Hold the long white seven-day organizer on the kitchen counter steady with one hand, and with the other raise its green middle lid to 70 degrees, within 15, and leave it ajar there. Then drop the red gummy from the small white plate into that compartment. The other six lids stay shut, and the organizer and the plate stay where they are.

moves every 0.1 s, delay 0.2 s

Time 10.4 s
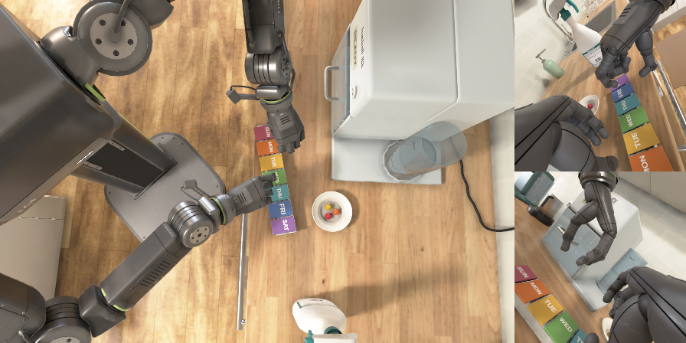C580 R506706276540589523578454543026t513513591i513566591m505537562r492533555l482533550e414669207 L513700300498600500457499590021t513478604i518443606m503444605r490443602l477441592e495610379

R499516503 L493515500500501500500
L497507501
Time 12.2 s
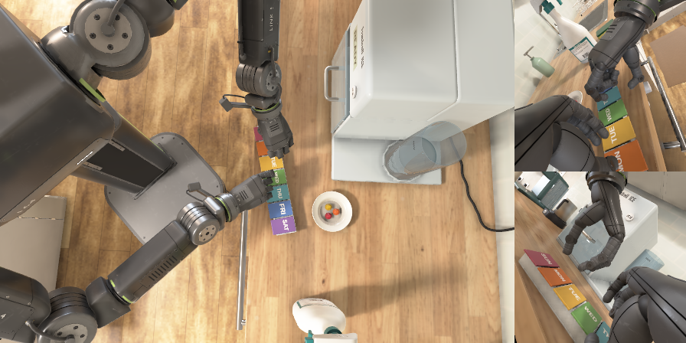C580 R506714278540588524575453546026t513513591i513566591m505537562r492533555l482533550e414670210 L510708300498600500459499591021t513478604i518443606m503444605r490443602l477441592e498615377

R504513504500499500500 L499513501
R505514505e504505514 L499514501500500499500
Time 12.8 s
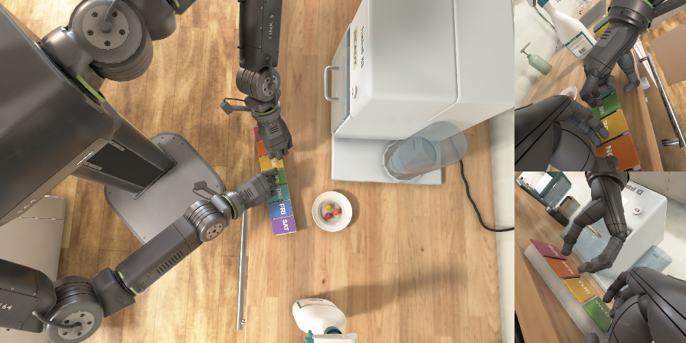C580 R509720280540588525575453547026t513513591i513566591m505537562r492533555l482533550e416672216 L510714300498600500458499591021t513478604i518443606m503444605r490443602l477441592e501618375

hold
hold
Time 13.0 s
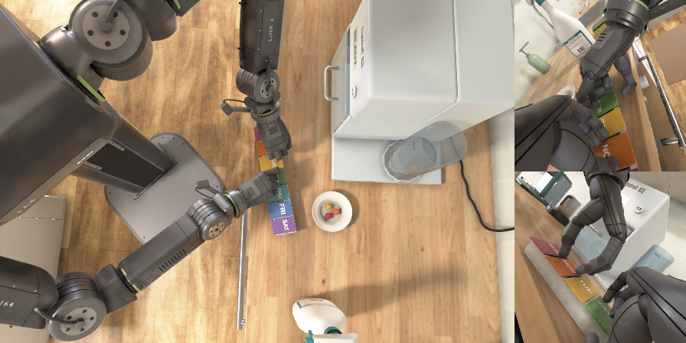C580 R510721281540588525575453547026t513513591i513566591m505537562r492533555l482533550e417672217 L510715300498600500459499591021t513478604i518443606m503444605r490443602l477441592e502618374

hold
hold
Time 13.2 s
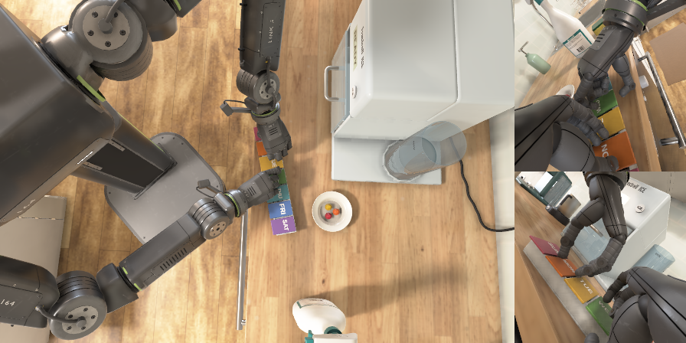C580 R510721281540588525575453547026t513513591i513566591m505537562r492533555l482533550e417672217 L510715300498600500458499591021t513478604i518443606m503444605r490443602l477441592e502618374

L498502500
L498505500
L499507500
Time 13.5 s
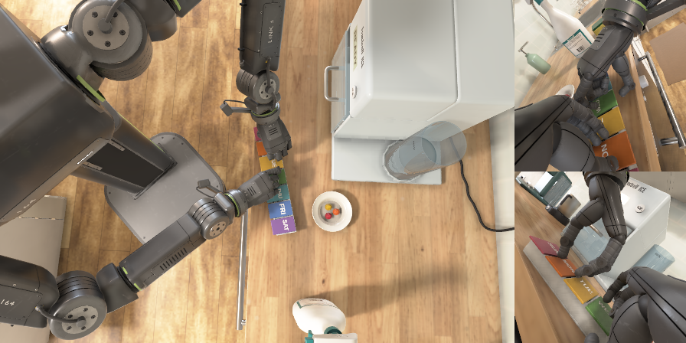C580 R510721281540588525575453547026t513513591i513566591m505537562r492533555l482533550e417672217 L510716300498600500458499591021t513478604i518443606m503444605r490443602l477441592e503618374

L499508501
L499509501m500499500
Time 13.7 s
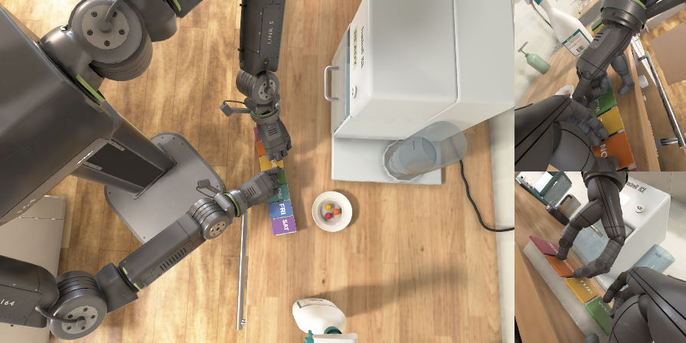C580 R510721281540588525575453547026t513513591i513566591m505537562r492533555l482533550e417672217 L509716300499600500458500591021t512478604i517444605m503444605r490443602l477441592e503619373

hold
hold
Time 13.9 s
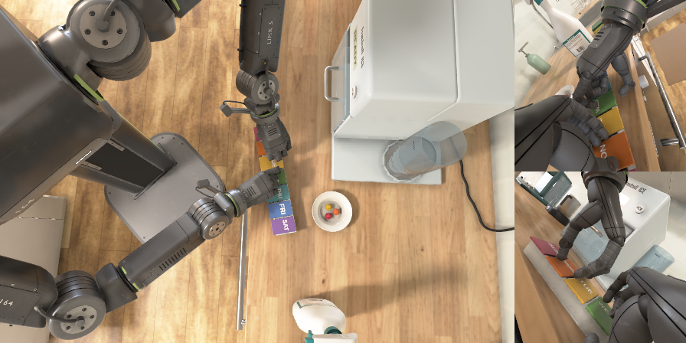C580 R509721281540588525575453547026t513513591i513566591m505537562r492533555l482533550e417672217 L509716300499600500459500591021t512478604i517444605m503444605r490443602l477441592e503619373

Lm500498501
Li501498501
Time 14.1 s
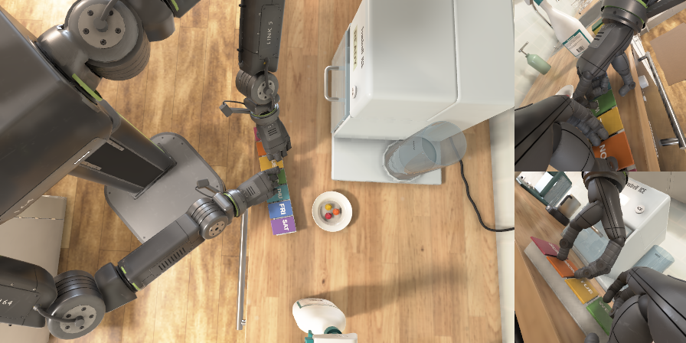C580 R510721281540588524575453547026t513513591i513566591m505537562r492533555l482533550e417672217 L509716300499600500458500591021t512478604i517444605m503444605r490443602l477441592e503619373

Lt501500501
hold
Lt502500501
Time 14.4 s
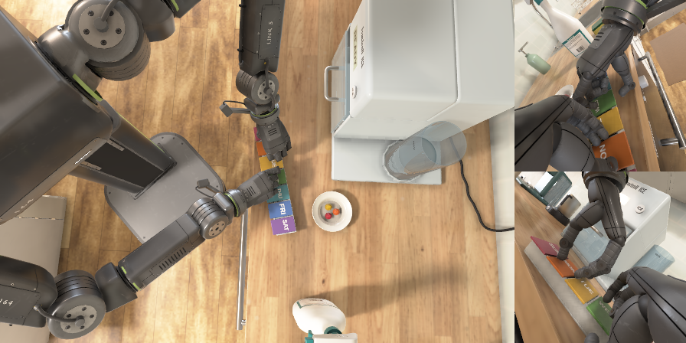C580 R510721281540588524575453547026t513513591i513566591m505537562r492533555l482533550e418672217 L509716300499600500458500591021t512478604i517444605m504444605r490443602l477441592e503619373

R501500500501500500500 L499508501i502498501
R503500501 L500507501
R506500503 L500506501
